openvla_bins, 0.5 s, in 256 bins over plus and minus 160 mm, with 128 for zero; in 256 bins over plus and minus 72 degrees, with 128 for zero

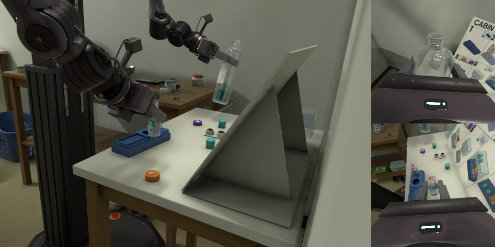R -69 -17 640, 44 35 83, 82 21 -53, 26. L 159 -198 943, 87 48 -12, -22 15 -96, 82. Base. Camera 289, 5 -95 -31

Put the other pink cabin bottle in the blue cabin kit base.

127 131 128 129 129 129 1 131 157 143 138 132 110 167 128 128 128
